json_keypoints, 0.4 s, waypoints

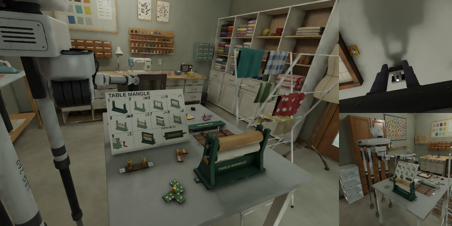R 498 588 38, 0 0 -100, -100 -3 0, 31. Base. Camera 341 -529 500, 34 86 -39, 94 -34 6
{"arm": {"points": [497.6, 588.5, 157.8, 523.5, 588.6, 37.9, 472.8, 587.2, 37.7]}, "base": [0.0, 0.0, 0.000]}

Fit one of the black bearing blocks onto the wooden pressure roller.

{"arm": {"points": [527.4, 527.2, 303.2, 537.4, 530.3, 183.2, 518.2, 524.6, 183.2]}, "base": [-0.1, -0.1, 0.000]}
